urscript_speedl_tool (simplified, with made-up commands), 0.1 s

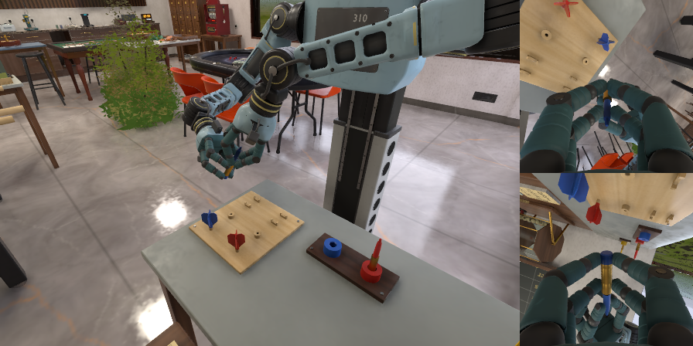R -84 342 569, 45 36 -81, 77 30 56, 8, tips 19 -11 131, 19 12 130, -19 12 130, -19 -12 131. L -56 293 538, -43 89 16, -89 -45 6, 0, tips 19 8 130, 19 -6 131, -19 -10 131, -19 13 131. Base. Camera 487, -1 53 85, 100 2 0

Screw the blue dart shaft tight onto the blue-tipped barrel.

right: speedl(in_tool([0.000, 0.000, 0.000, 0.00, 0.00, 0.00]), a=5)
right: rq_move(255)
right: set_thumb([0.000, 0.000, 0.000])
right: set_index([0.000, 0.000, 0.000])
right: set_middle([0.000, 0.000, 0.000])
right: set_ring([0.000, 0.000, 0.000])
left: speedl(in_tool([-0.004, -0.028, -0.001, 0.00, -0.03, -1.54]), a=5)
left: rq_move(228)
left: set_thumb([0.000, 0.034, 0.001])
left: set_index([0.000, -0.042, 0.010])
left: set_middle([0.000, -0.031, 0.000])
left: set_ring([0.000, 0.020, 0.000])
set_base([0.000, 0.000, 0.00])
